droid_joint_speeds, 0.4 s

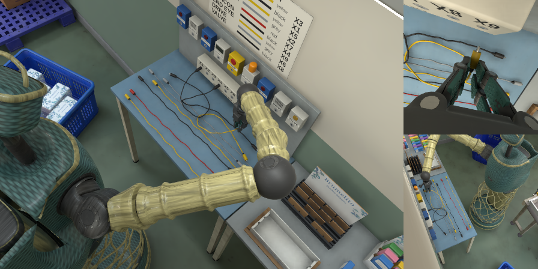R joints 126 47 36 104 -73 -60 56, 742 -343 980, 4 -2 -100, -25 -97 1, 13. Torso joints 689. Base. Camera -39 -597 2272, 43 24 -87, 58 -81 6

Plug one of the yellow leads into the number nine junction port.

[-0.03, -0.04, 0.01, -0.07, 0.04, 0.00, -0.04, 1.00, 0.000, 0.000, 0.000, 0.000]
